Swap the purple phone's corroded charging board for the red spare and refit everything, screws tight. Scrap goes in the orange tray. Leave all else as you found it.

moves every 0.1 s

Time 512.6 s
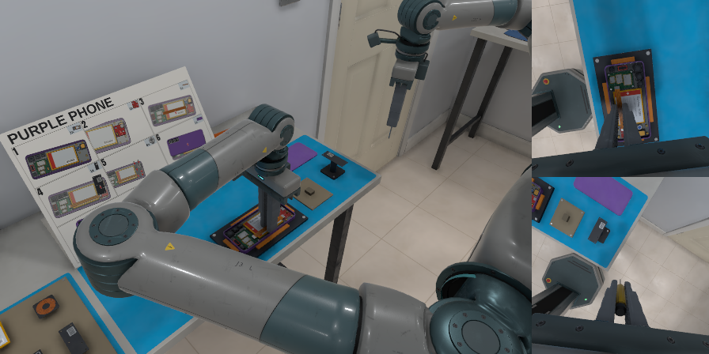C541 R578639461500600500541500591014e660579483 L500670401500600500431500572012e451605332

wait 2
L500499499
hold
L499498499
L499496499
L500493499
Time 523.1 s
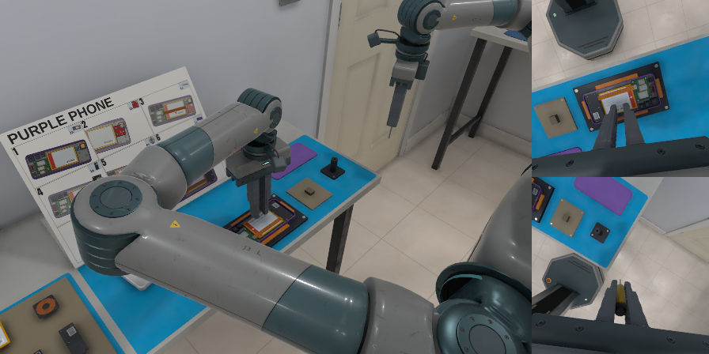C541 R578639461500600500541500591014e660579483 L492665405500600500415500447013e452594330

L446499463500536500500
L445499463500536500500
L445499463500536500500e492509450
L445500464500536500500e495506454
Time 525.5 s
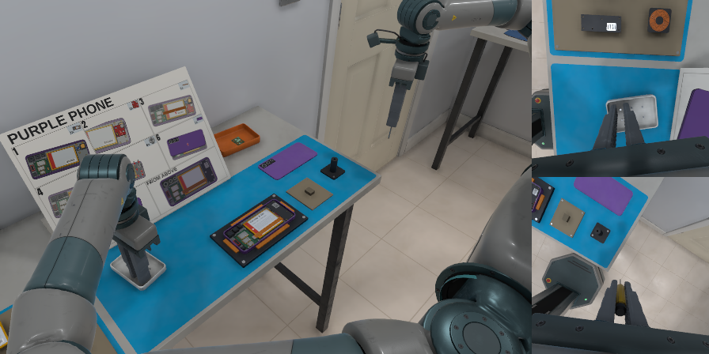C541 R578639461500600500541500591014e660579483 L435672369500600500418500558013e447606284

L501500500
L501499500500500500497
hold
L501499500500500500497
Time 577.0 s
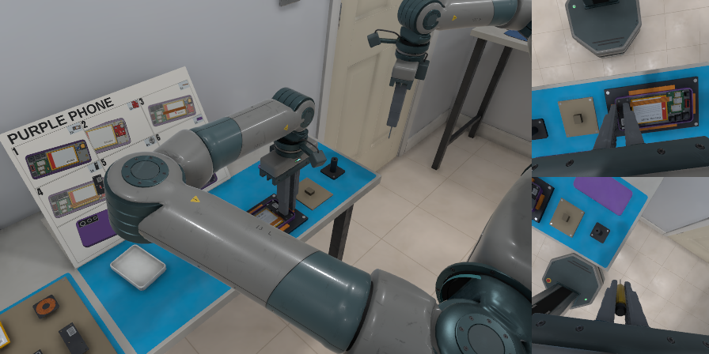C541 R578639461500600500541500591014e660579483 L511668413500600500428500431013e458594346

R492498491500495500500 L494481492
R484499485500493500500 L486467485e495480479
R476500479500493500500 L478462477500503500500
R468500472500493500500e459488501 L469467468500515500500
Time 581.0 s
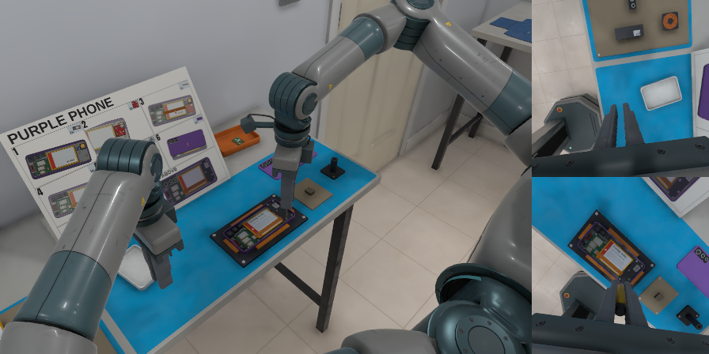C541 R510657407500600501532499595014e574574461 L452654354500600500431500573013e450601271

R502503500499571500500e501482491
R502503500499573500500
R502503500500574501500e501479488
R501503500500575500500
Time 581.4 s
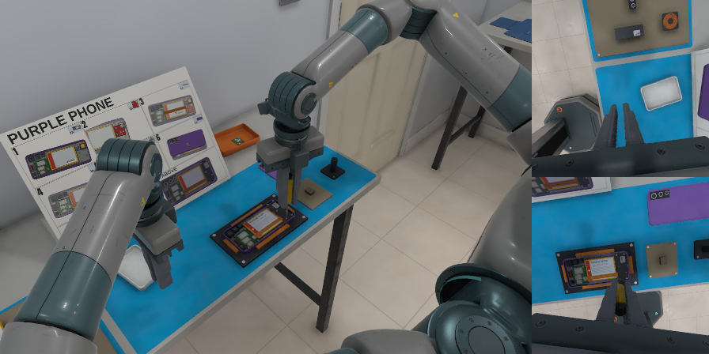C541 R511657407500600500593500536014e575567457 L452654354500600500431500573013e450602271

R501503500500575500500e499477483
R501503500500574500500
R501503500501574501500
R501503500501574501500e499475478
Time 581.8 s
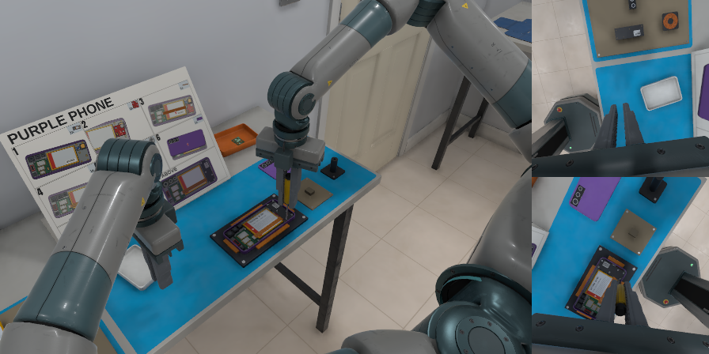C541 R511657406501600500586500450014e575558451 L452654354500600500431500573013e450602271

R501503500501575501500
R501503500500575500500e498473472 L501499501
R501503501500575500500
R501503501501574500500
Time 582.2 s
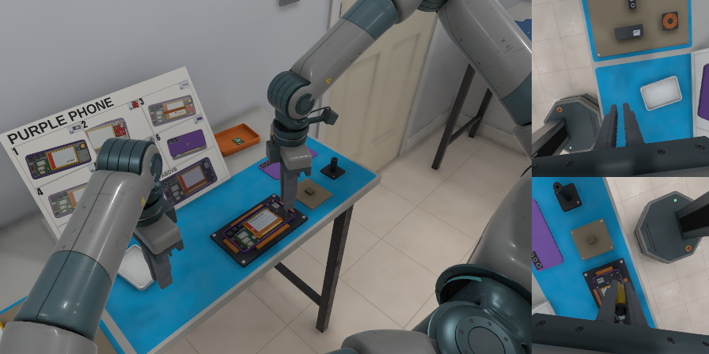C541 R510657406501600499514499401014e576549443 L452654355500600500431500573013e450602271

R502503501501574500500
R502503501502574500500e495475459
R502503501501575500500
R502503501501575499500
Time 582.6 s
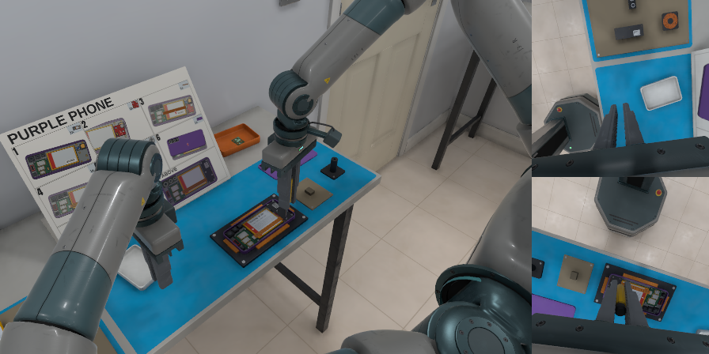C541 R510657406500600499432499427014e576540431 L452654354500600500431500573013e450602271

R502503501501575499500
R502503500501574499500
R502503500502574499500
R503503500502571499500
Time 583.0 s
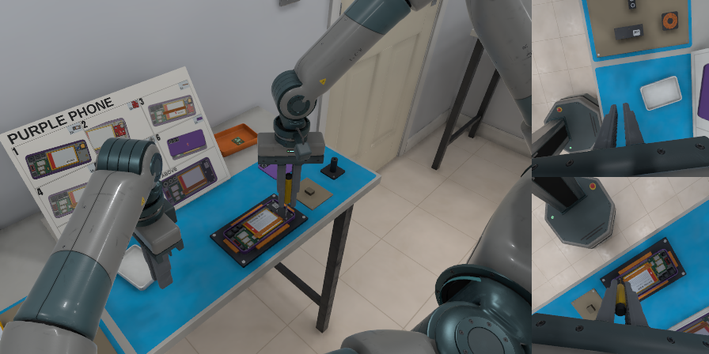C541 R510657407499600499400499507014e574533416 L452654355500600500431500573013e450602271

R502503500501567499500e490494459
R502503500501552499500
R502503500500531499500e493501486
hold
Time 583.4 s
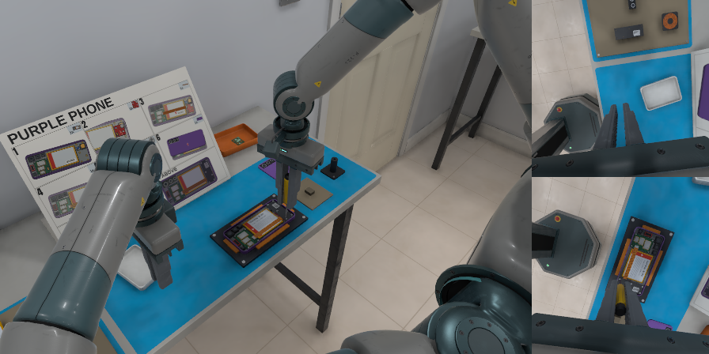C541 R510657407500600500419500559014e572531405 L452654354500600500431500573013e450602271

hold
R503503500500501500500
hold
hold
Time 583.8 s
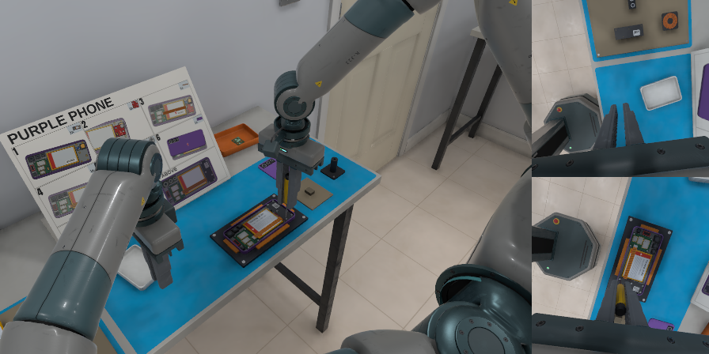C541 R510657407499600500421499561014e573530405 L452654355500600500431500573013e450602271

R502501500500498499500e497504505
R502499500500496499500e499504510
R503498500500495499500e500504513
R503498500500495500500
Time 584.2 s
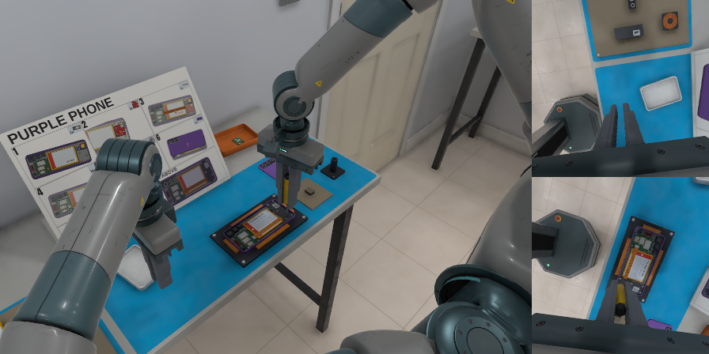C541 R510657407500600500418500557014e573531407 L452654355500600500431500573013e450602271

R502498500500494500500e500504514
R501498500500494500500
R501497500e500504515
R501496500e501503512 L501499500
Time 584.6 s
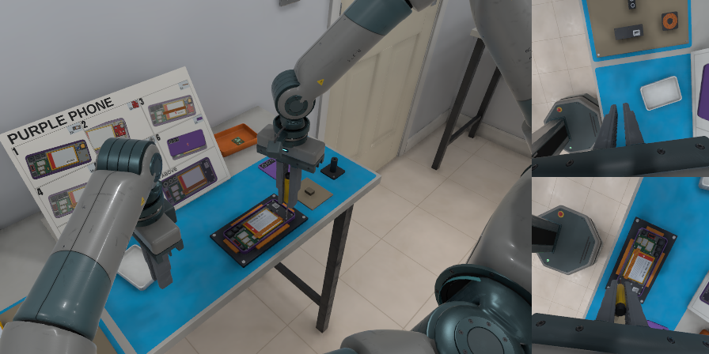C541 R510656407500600500415500552014e574531411 L452654355500600500431500573013e450602271

Re501502509
hold
hold
hold
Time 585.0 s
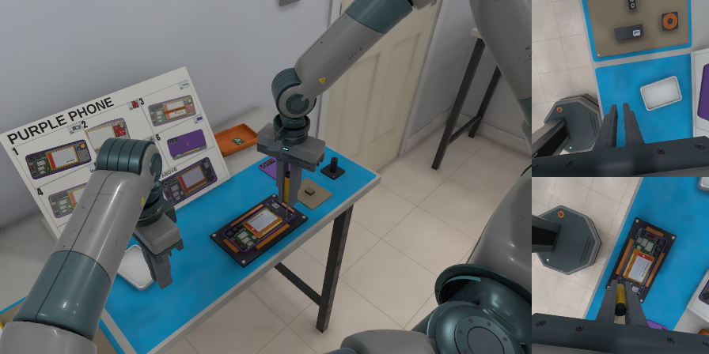C541 R510656407500600500415500552014e574532413 L452654354500600500431500573013e450602271

R501499499500475500500
R501500498500451500500e501514534
R501500499500433500500e502523554
R501500501500429501500
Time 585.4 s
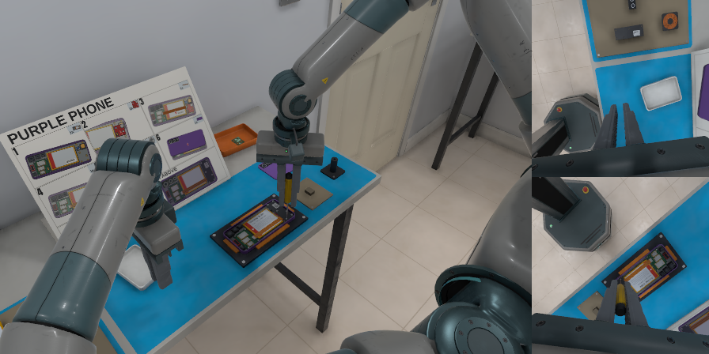C541 R510656406501600500400501498014e575535422 L452654354500600500431500573013e450602271

R501499501500428501500
R502499500500428501500
R502499499500428500500
R502499500500429500500
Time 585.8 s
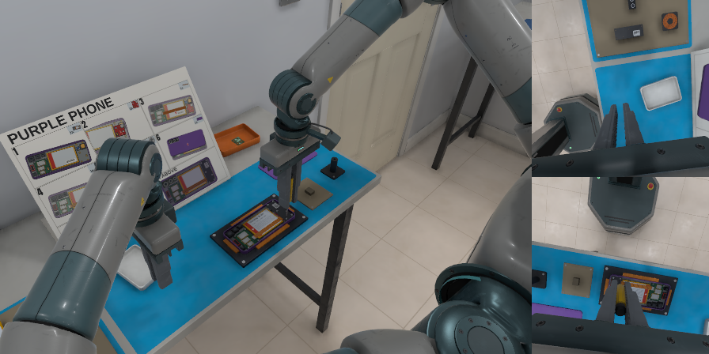C541 R511656406500600500438500422014e576544438 L452654354500600500431500573013e450601271

R501500501500429500500
R501500501500428500500e498531529
R501500501500428500500
R501499500500428500500e497529522
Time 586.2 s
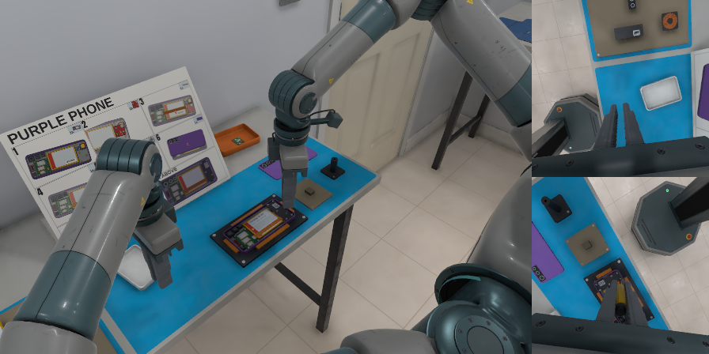C541 R510656407500600500520500402014e576554449 L452654355500600500431500573013e450602271

R501499500500428500500
R501500500500428500500e496528518
R501500500500428500500
R501500500500427500500e496526514
